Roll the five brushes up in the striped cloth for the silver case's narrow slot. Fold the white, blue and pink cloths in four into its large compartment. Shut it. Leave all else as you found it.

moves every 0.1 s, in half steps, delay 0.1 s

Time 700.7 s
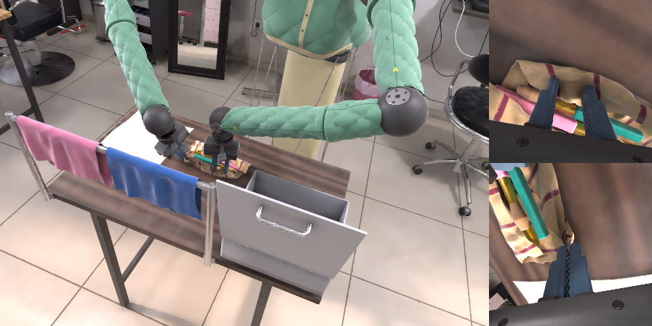C544 R469711475526592530452539422002e409610565 L503720469501600500402501518028e607610423

hold
R500496502
L500498502500500500497
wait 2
L502498501500500500497
hold
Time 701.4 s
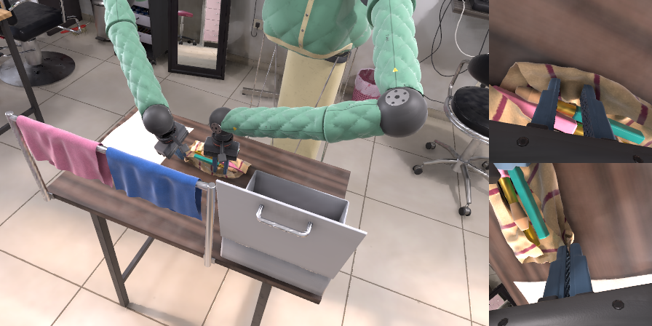C544 R469711475526592530452539422002e409610566 L502721469500600500402500519025e607611423

L500498502498500500497
hold
L500496502500500500497
hold
L500496502500500500497
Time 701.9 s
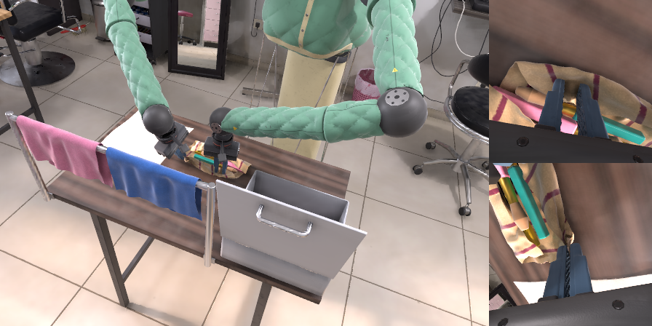C544 R469711475526592530452539422002e409610566 L503721469500600500402500519016e607611423

L500498502
L500498502500500500497
hold
L502498501500500500497
hold
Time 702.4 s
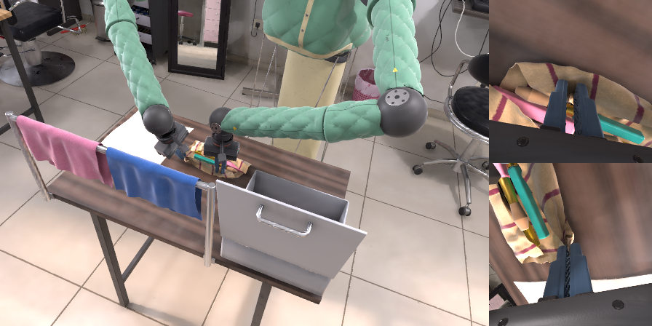C544 R469711475526592530452539422002e409610566 L502721469500600500402500519010e607611423

L500498502500500500497
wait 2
L502498501
hold
L500498502500500500507
hold
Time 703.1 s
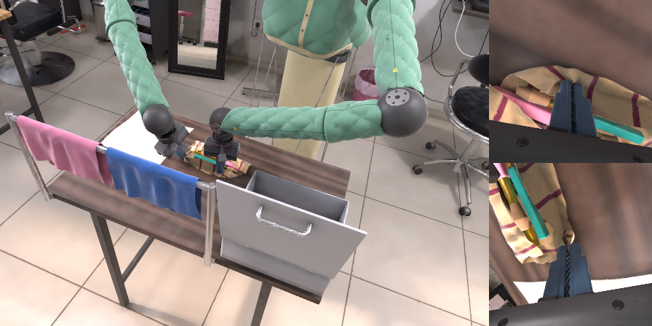C544 R469711475526592530452539422002e409610566 L503721469500600500402500518002e607611423

hold
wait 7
R500494502496498501500 L502494500
R503490503494496501500 L501488498500502502500
R503486505490496502500 L501482498500504502500
R503486505488496503500 L503478497500506502500e498490499
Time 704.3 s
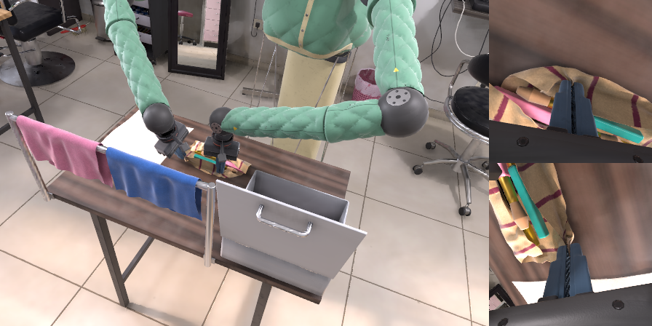C544 R469710475525593528452537420002e409609567 L502720468500600500402500519002e607610423

R503484505486496503500 L505476495500506502500e499482496
R504482507484494504500 L505474495499506502500e503488497
R504482509484494504500 L506474499499506502500e506494499
R504482509484496504500 L506474500499506502500e505488497
R502482510484496504500 L509472502499506504500e507486496
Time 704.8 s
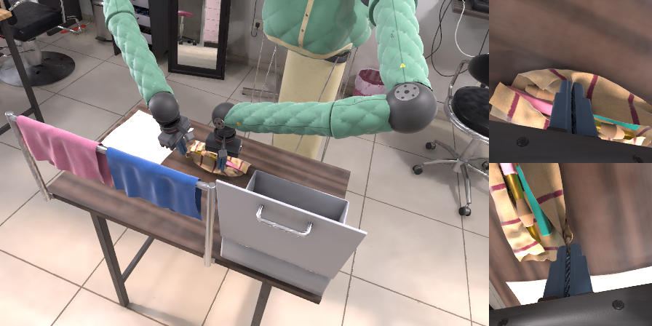C544 R470707476521596517455525414002e405606572 L503714467498600500403498524002e610606422

R505482511484494504500 L509472504497506505500e510492498
R505482511485494506500 L510474506497508503500
R505484513485496506500 L510478508497508503500
R505486513485496506500 L508480508497506503500
R507486513485496506500 L509480510495504503500
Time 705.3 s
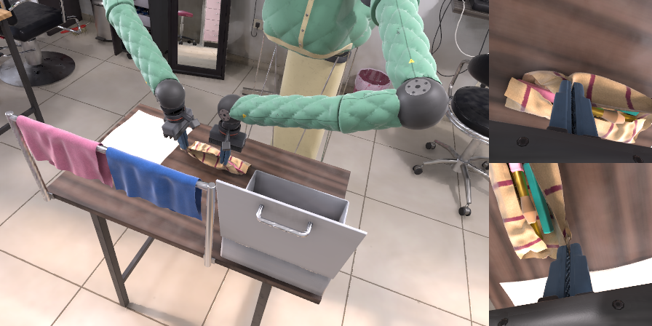C544 R471703479517599504458511410002e402603578 L505708468494600498405495530002e614602421

R506488515485498506500e493492514 L507480513495504503500
R506488515487498505500 L507482513495506503500
R505488511489498505500 L507486513495504503500
R505492511491498504500 L507490511497504503500
R504494509492498502500 L507492511496502501500
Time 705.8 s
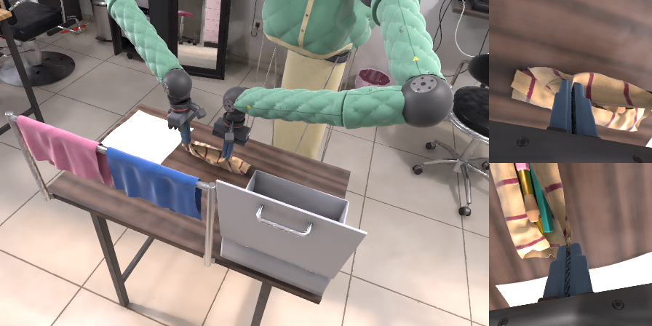C544 R473700482512599493460499408002e400600584 L507704470491599494406494534002e616601421

R504496507494498501500 L504492507
hold
L502498501500502500500
L502498501
R500496502
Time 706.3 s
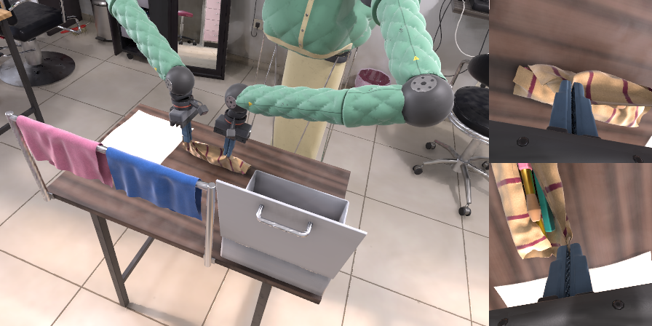C544 R473700483511599488461493408002e399601586 L507703472490599492407493536002e616600421

R500496502
hold
hold
R501494504499500502500 L503494503
R501492506497500503500 L503492503498500500500
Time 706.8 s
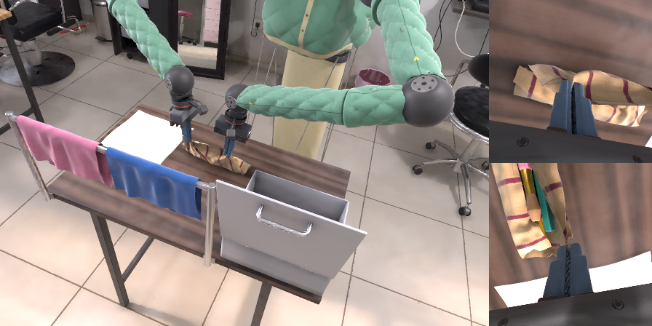C544 R473700483511599488461493408002e399601586 L508703472490599493407493536002e616600421

R504490507495500503500 L503488505496500501500
R504488509492500502500 L506486509494500501500e490494501
R505486511492500502500 L507486511494500501500e490494501
R503488514493500504500 L505486511494500501500e494498500
R503490514493500504500 L505488511494500501500e494500500
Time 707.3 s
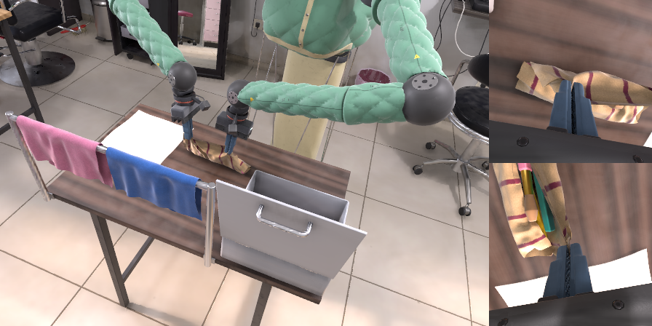C544 R474698485509598483462488408002e398600589 L508700473489599489407493536002e615599420

R505490513491500504500 L507490511e492498500
R505492513491500504500 L507490511496500501500
R508492515493500504500 L507490511495500503500
R508492515492500502500 L507492513
R507494513494500501500 L507494513496500501500
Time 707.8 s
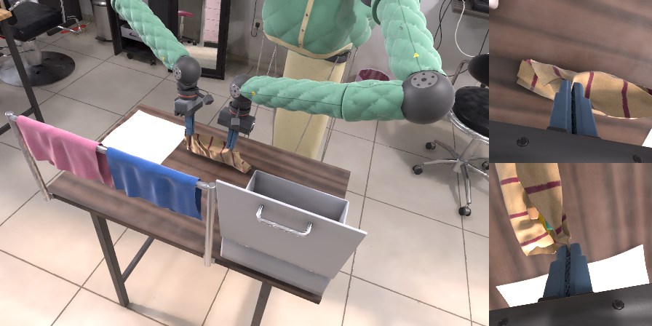C544 R475696488506597476462480410002e397600593 L509698476487598485407493536002e615598420

R505496511494500501500 L504496509
R502496508 L503496505498500500500
hold
hold
hold
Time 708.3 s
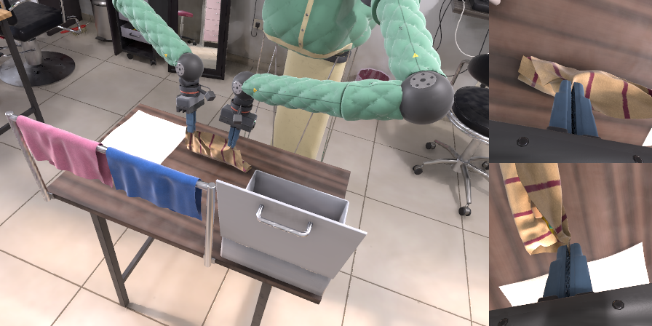C544 R476695490505596472462476410002e396601596 L510698478486598483407493536002e615599420

hold
hold
R504496501 L503498503
hold
R504498501
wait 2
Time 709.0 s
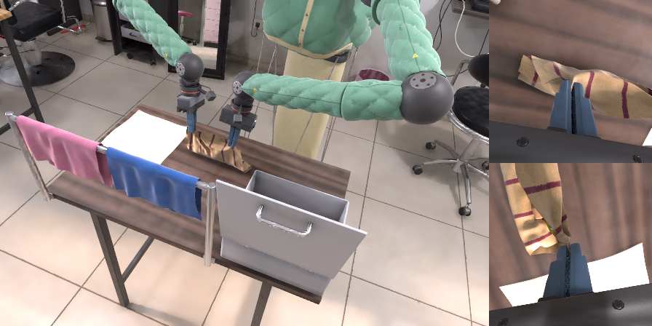C544 R476695490505596472462476410002e396601596 L510698478486598483407493536002e615599420

hold
L502496501
hold
hold
hold
hold
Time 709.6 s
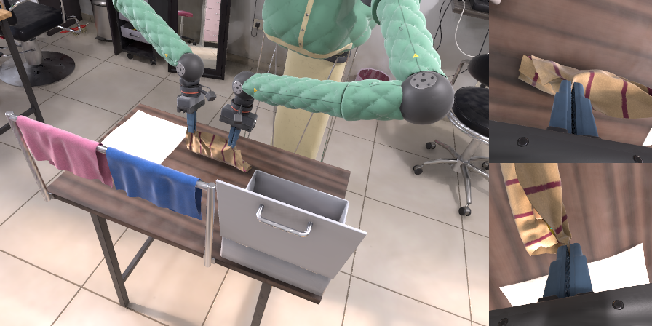C544 R476695490505596472462476410002e396601596 L511698478486598483407493536002e615599420

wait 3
R503498505499502502500 L503498505498500500500
R505498511497502503500 L504500509496500501500
R509500518494502501500 L507502513495500503500
R509500520492502502500 L508502516493500504500
R512504524492502502500 L509504518490500502500
R511506526492502502500 L509506520488500503500
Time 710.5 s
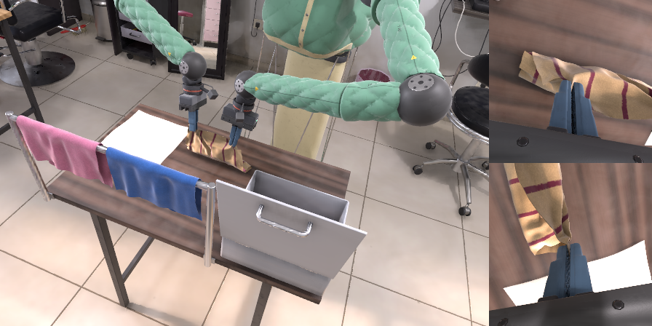C544 R477696493503595469461472412002e396603599 L512698480485597480407493537002e614600421

R511508526490502502500 L509508520489500505500
R511508526490502502500 L509510520489500505500e481516505
R510512524488504503500 L511512520489500505500e479514505
R510514524489502505500 L511514520489500505500
R510518522489502505500 L511516520490500502500
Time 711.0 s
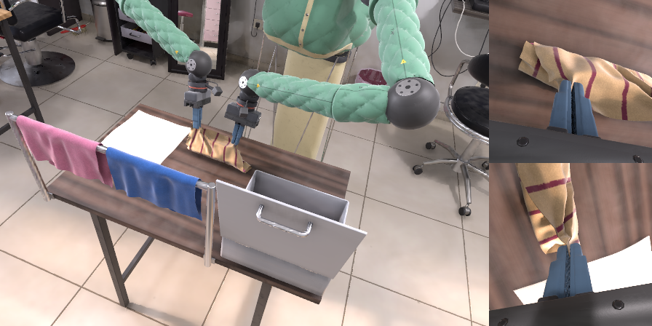C544 R479698499501592462460465415002e395608606 L513701484482594471407494537002e609604422

R511518520488502503500e503522514 L509518518490500502500
R511520518488502503500e503522514 L508518515488500503500
R508520516489500505500e506526515 L507518513489500505500
R508524516491502504500 L507518513489500505500
R508526515488502503500 L507522511488500503500
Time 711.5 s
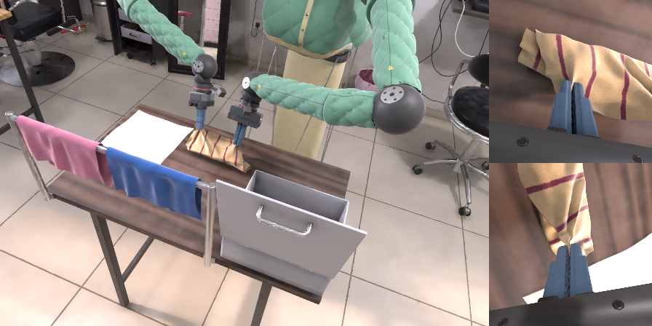C544 R481704504497588452460455420002e396614611 L515706489479590461408494538002e605610424

R507528513488502503500 L505524511488500503500
R505528511488502503500 L504524509488500503500e476524510
R503526505491502504500 L505522505488498503500e478520510
R503526503493502506500 L505522503490498502500e482518509
R504524501 L503520503492498502500
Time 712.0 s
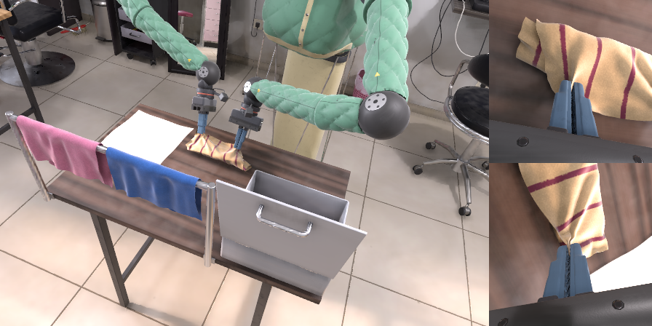C544 R482712507494582444460446426002e398623617 L516713491477584452408496538002e599617426

R504522499499502504500 L502520501492498500500
R501516498 L501516498493498498500
R501512498 L501512496497498497500
R500510498499500502500 L501508498499498496500
R500508498 L500506498500498498500
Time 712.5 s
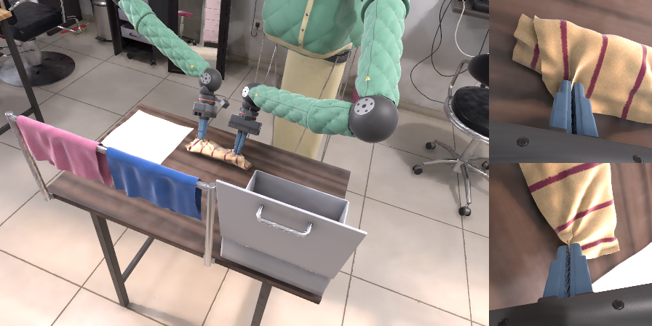C544 R482718507491581443461444427002e400628616 L516718491478582447407499536002e596622428

R501504498
hold
hold
hold
hold
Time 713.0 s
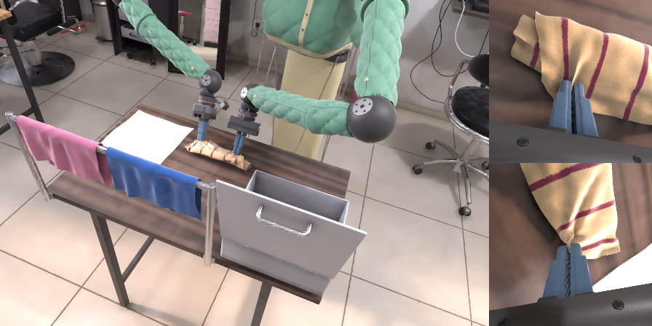C544 R482719506490581442461443428002e400629616 L516719491480582446406500535002e595622429

R502498501502500500510 L504500499500500500512
L504498501
hold
hold
R504496501500500500497 L502496501
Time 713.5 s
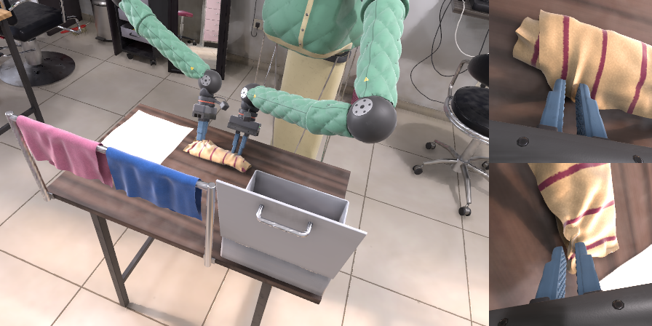C544 R482719506490581443461444427012e400628616 L516719491480582446406500535014e595622429

hold
R502498501
R502498501500500502503
hold
hold
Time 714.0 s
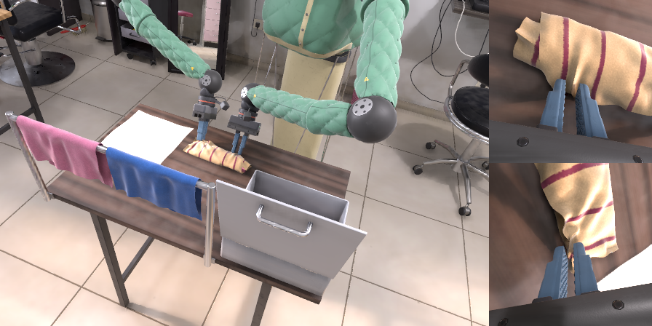C544 R482719506490581443461444427012e400629616 L516719491480582446406500535014e595622429

R502498500
hold
hold
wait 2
R503490505 L507482511e495490497
R503484514 L509466518e493484496
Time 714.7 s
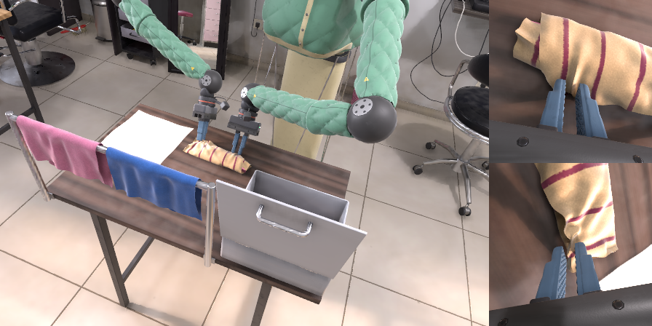C544 R482719506489581443461444427012e401629615 L516719491480582446406500535014e595622429

R504478517 L509462518501506498500
R505476519 L505470511504514493500
R505474513501500498500 L503476503506522490500
R506476507505500497500e492476492 L502478500507526488500
R506478500509498496500 L499480496509530487500
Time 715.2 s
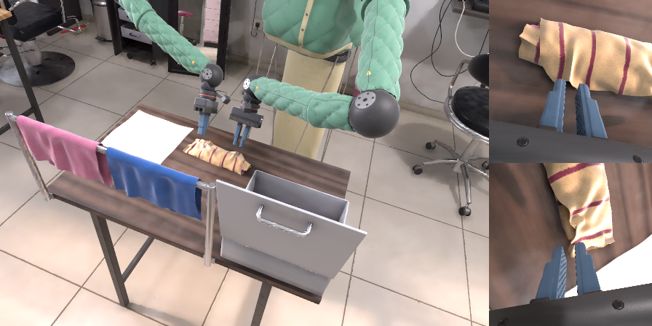C544 R483714510490582443461444427012e399626619 L517711494478584450410503544014e595616427

R508480498513496495500 L499480494509530487500e506440484
R505486497509498496500 L501488496506520490500e501458489
Le501486496
L503498503
R502498501
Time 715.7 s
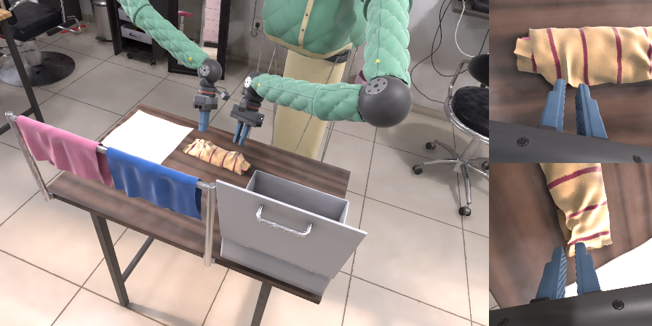C544 R483710510494586449460451423012e398621616 L517708493477589459421508561014e596606424

R502496501500500500540 L502496501500502500540
R505492497505498497540 L501494496505514495540
R508486492511498495540 L500490494508526490540
R510484489513498493540 L499488490509532485540e506446490
R512486489515496492540 L500490492511534485540e504442491
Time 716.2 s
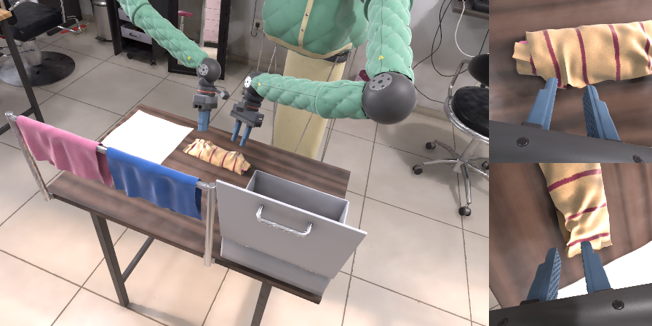C544 R484709509496588452460455420036e397619613 L516707493477590464428509568042e597602423

R510486489515496492540 L498490492511534485540e502446493
R511486487515498492525 L500492494509534485500
R511490487513498493500 L500494494508534490500e519480495
R511490485513496493500 L500494494507536494500e535496493
R511492487515496492500 L500496492506538499500
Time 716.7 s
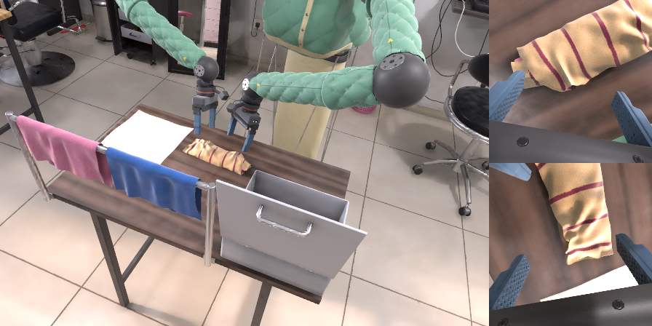C544 R486706506504593463459468415100e397613606 L516705491480596478454510588100e599590421

R511492487515498492500 L499494494506538499500e533494494
R509494487513498493500 L499494494506536499500e536508497
R510496489513498493500 L500496494506536499500
R509496487515498492500 L500496494506538499500
R509492487513498493500e505484464 L499494494503536497500e512484497
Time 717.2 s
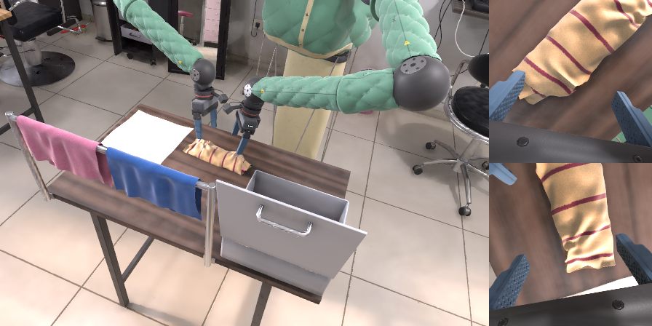C544 R488705502511596475459482411100e397610598 L515705489477597491487506599100e608589420

R507494488513498493500 L499496494503534497500e518506499
R507496488511496493500 L499498496504532499500
R508496490509498494500 L501498496504528499500
R506496490509498496500 L501496496504524499500e506492499
R506496492507498496500 L500496498504520499500e514508498
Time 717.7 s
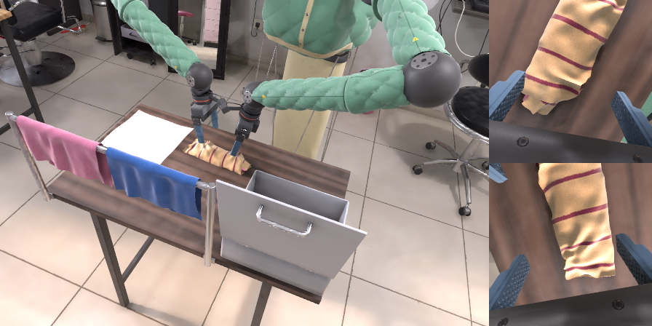C544 R490705499518597486460494408100e398607591 L514704487477597502518502598100e612586419

R506496492505500497500 L501498498502516500500e512512499
R505498497505500497500 L502498500502514500500
R504498499 L500498502502510500500
hold
hold
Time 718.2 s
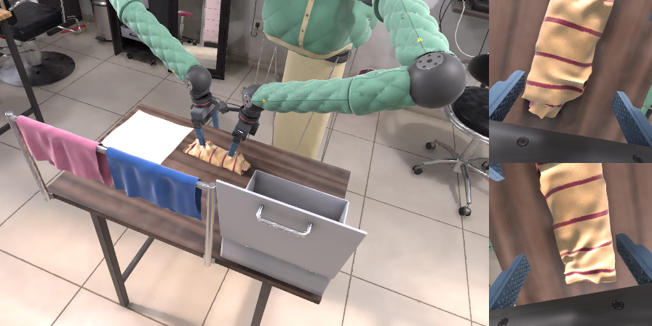C544 R491704497521597491461500408100e399606588 L514704486479597508531499595100e614586419

hold
L502498501
R500498500500500500504 L502498501500502500504
R501502496 L498502500
R500506494 L493506498498504500500
R501512489 L489512497498506500500
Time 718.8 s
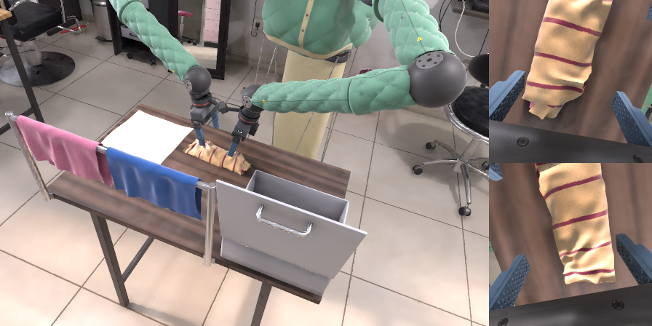C544 R491705496521597491461500408101e400607587 L514705486479597508532499595102e614586419

R501516487502502500500 L486516495498506500500
R501518487 L488518495498506500500
R499518490 L491520496498508500500
R501520496 L496522499498506500500
R502522500 L500522502498504500500
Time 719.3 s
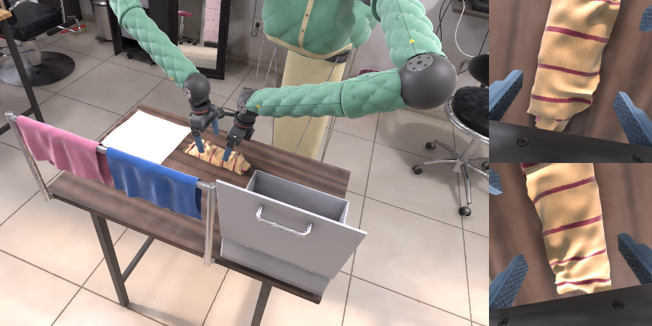C544 R491709493521597492460501408104e401610585 L511709484479597508537501593104e610588420

R502522501e508514490 L500520502
R500522502e508512490 L500522502
R500522502e506514492 L500524502
R500524502e506516492 L502524501
R502520501 L502520501
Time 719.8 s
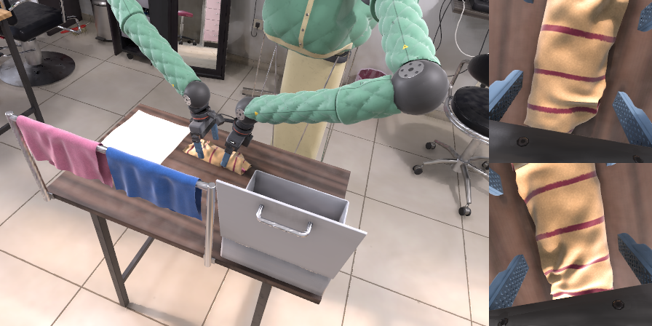C544 R491716493521597492460501408104e402613584 L510716484479598507540502592104e608593420

R502516501 L500516502
R502512501 L500512502
R500508502 L500508502
hold
hold
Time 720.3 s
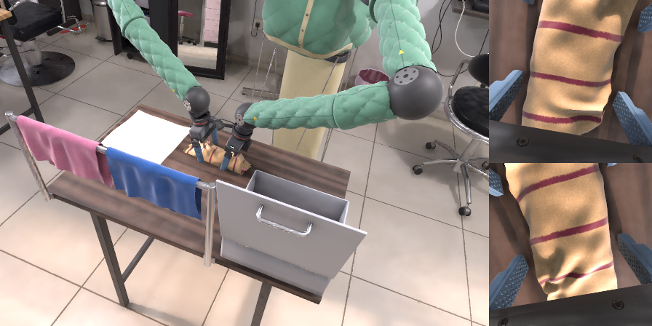C544 R491721493521597492460501408104e403615583 L510721484479597507540502592104e607596421

R502498501
L502498501
R502498501500502500497 L502498501500500500497
R500496502500502500496
hold
R500498500500500500497 L500498502500500500497
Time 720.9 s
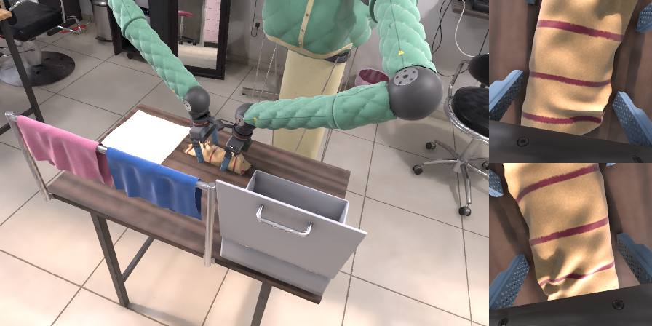C544 R491721493521597492459501409100e403615583 L511721484479597508540501592101e607596421

hold
R502498501498500500497 L502498501500500500497
hold
R500498502500498500497 L500498502500500500497
R500496502
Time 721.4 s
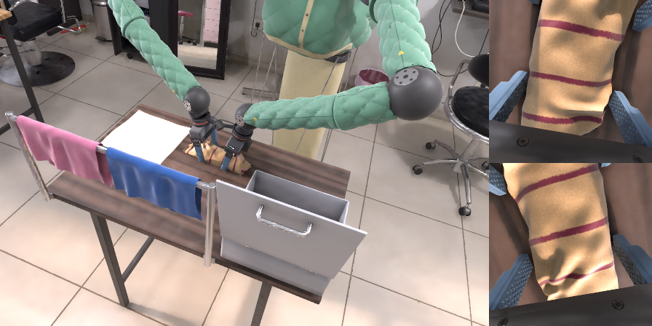C544 R491721493521597491459501409094e403616583 L511721484479597508540501592095e608596421

R502496501500500500497 L500496502500500500497
R502498501 L502496501
R500498502500500500497 L502498501500500500497
hold
R500498502500500500497 L500498502500500500497
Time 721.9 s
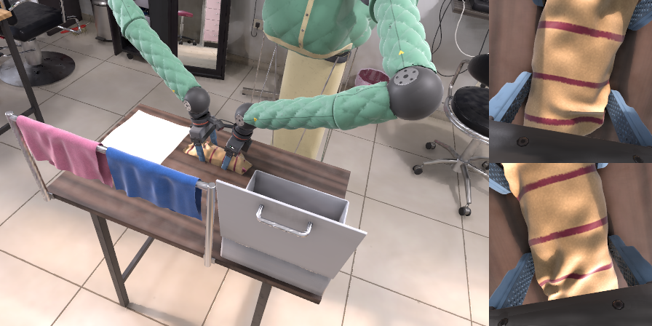C544 R491721493521597492460501408085e403616583 L510721484479597508540501592086e608596421

R502498501
R502498501500500500497 L500498502500500500497
L502498501
R500496502500500500497 L502498501500500500497
hold
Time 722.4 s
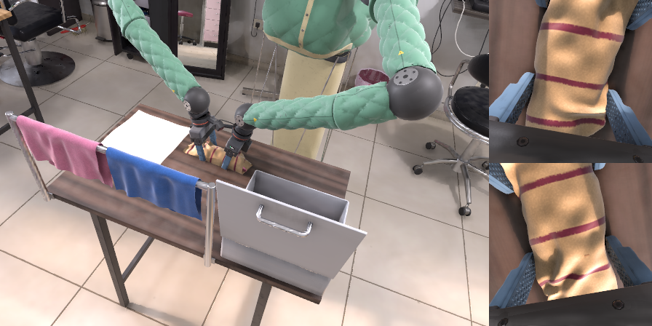C544 R491721493521597492460501408079e403616583 L510721484479597508540501592080e607596421

R502498501500500500497 L500496502500500500497
R502498501
R500498502500500500497 L502498501498500500497
hold
R502498501500500502497 L502498501500500500497
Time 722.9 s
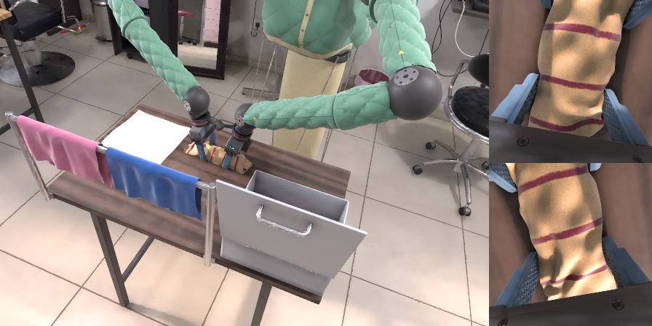C544 R491721493522597492460501408070e403616583 L510721484479597508540501592072e608596421

hold
R502496501500500500497 L500498502500500500497
hold
R500498502498500500497 L500498502500500500497
hold
